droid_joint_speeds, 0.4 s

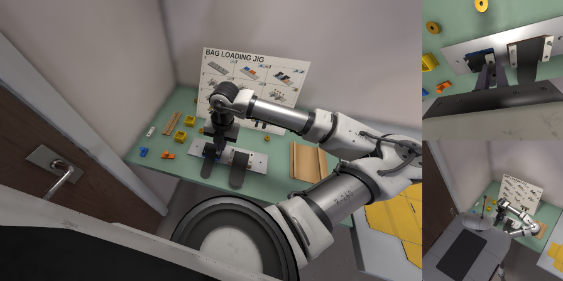R joints 55 95 -84 135 -82 91 -98, 566 78 892, 0 1 -100, -2 -100 -1, 15. Torso joints 593. Base. Camera 241 20 1375, 57 16 -81, 27 -96 0

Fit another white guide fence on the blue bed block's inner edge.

[0.00, -0.02, -0.05, 0.01, -0.05, -0.02, 0.00, 1.00, 0.000, 0.000, 0.000, 0.000]
